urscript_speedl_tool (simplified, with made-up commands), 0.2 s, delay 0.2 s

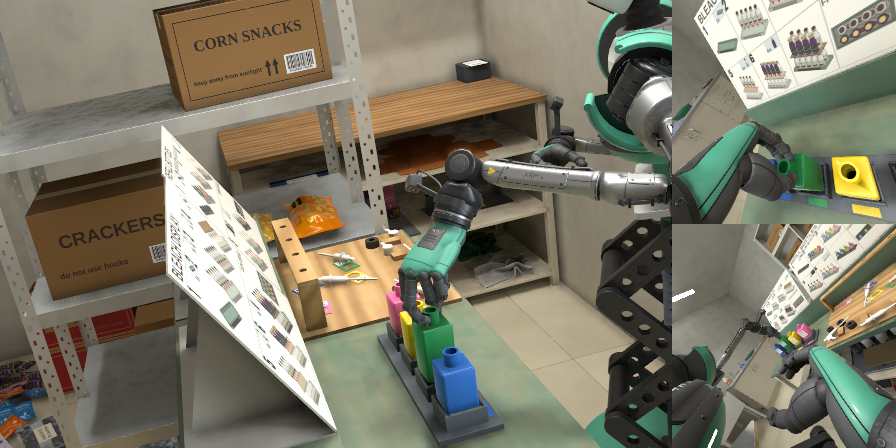R 382 524 1537, 28 1 -96, -96 1 -28, 51, tips 15 14 124, 24 80 126, 6 80 125, -10 40 66, -21 39 60. L 45 561 1083, -1 100 -1, 76 2 65, 15, tips 16 -29 125, 24 -57 125, 7 -62 125, -10 -43 56, -22 -42 51. Base. Camera 707, -6 34 94, 99 17 0

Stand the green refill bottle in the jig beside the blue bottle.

right: speedl(in_tool([0.000, 0.000, 0.000, 0.00, 0.00, 0.00]), a=5)
right: rq_move(120)
right: set_thumb([0.000, 0.000, 0.000])
right: set_index([0.000, 0.000, 0.000])
right: set_middle([0.000, 0.000, 0.000])
right: set_ring([0.000, 0.000, 0.000])
right: set_little([0.000, 0.000, 0.000])
left: speedl(in_tool([-0.001, 0.001, 0.048, 0.00, 0.00, 0.00]), a=5)
left: rq_move(253)
left: set_thumb([0.000, 0.000, 0.000])
left: set_index([0.000, 0.000, 0.000])
left: set_middle([0.000, 0.000, 0.000])
left: set_ring([0.000, 0.000, 0.000])
left: set_little([0.000, 0.000, 0.000])
set_base([0.000, 0.000, 0.00])
